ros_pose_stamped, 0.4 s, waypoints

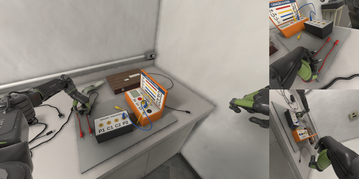R 386 -197 1191, 47 12 -87, 26 93 27, 14, tips 17 27 106, 17 68 108, 6 44 74, -10 40 66, -21 39 60. L 394 471 911, -42 -11 -90, -29 96 2, 11, tips 17 -28 107, 18 -65 108, 7 -43 74, -10 -41 66, -21 -39 60. Base. Camera 104 30 1439, 74 26 -63, 33 -94 0
right_pose: {position: {x: 0.3857, y: -0.1969, z: 1.1910}, orientation: {x: 0.159, y: 0.954, z: 0.103, w: 0.232}}
right_gripper: {position: 0.0138}
right_thumb: {thumb_x: 0.0173, thumb_y: 0.0268, thumb_z: 0.1063}
right_index: {index_x: 0.0172, index_y: 0.0676, index_z: 0.1075}
right_middle: {middle_x: 0.0063, middle_y: 0.0435, middle_z: 0.0740}
right_ring: {ring_x: -0.0096, ring_y: 0.0401, ring_z: 0.0663}
right_little: {little_x: -0.0211, little_y: 0.0389, little_z: 0.0596}
left_pose: {position: {x: 0.3935, y: 0.4713, z: 0.9109}, orientation: {x: 0.143, y: -0.964, z: 0.023, w: 0.221}}
left_gripper: {position: 0.0112}
left_thumb: {thumb_x: 0.0174, thumb_y: -0.0282, thumb_z: 0.1066}
left_index: {index_x: 0.0175, index_y: -0.0654, index_z: 0.1076}
left_middle: {middle_x: 0.0065, middle_y: -0.0433, middle_z: 0.0739}
left_ring: {ring_x: -0.0102, ring_y: -0.0407, ring_z: 0.0657}
left_little: {little_x: -0.0210, little_y: -0.0390, little_z: 0.0597}
base: {forward: 0.0000, left: 0.0000, turn_left: 0.000}

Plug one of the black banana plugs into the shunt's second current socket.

right_pose: {position: {x: 0.3856, y: -0.1969, z: 1.1911}, orientation: {x: 0.159, y: 0.954, z: 0.103, w: 0.232}}
right_gripper: {position: 0.0140}
right_thumb: {thumb_x: 0.0170, thumb_y: 0.0265, thumb_z: 0.1067}
right_index: {index_x: 0.0168, index_y: 0.0674, index_z: 0.1075}
right_middle: {middle_x: 0.0063, middle_y: 0.0438, middle_z: 0.0733}
right_ring: {ring_x: -0.0097, ring_y: 0.0401, ring_z: 0.0655}
right_little: {little_x: -0.0208, little_y: 0.0388, little_z: 0.0597}
left_pose: {position: {x: 0.3937, y: 0.4705, z: 0.9102}, orientation: {x: 0.143, y: -0.964, z: 0.023, w: 0.221}}
left_gripper: {position: 0.0114}
left_thumb: {thumb_x: 0.0175, thumb_y: -0.0283, thumb_z: 0.1067}
left_index: {index_x: 0.0167, index_y: -0.0661, index_z: 0.1076}
left_middle: {middle_x: 0.0065, middle_y: -0.0433, middle_z: 0.0738}
left_ring: {ring_x: -0.0103, ring_y: -0.0408, ring_z: 0.0648}
left_little: {little_x: -0.0213, little_y: -0.0399, little_z: 0.0597}
base: {forward: 0.0001, left: 0.0000, turn_left: 0.000}
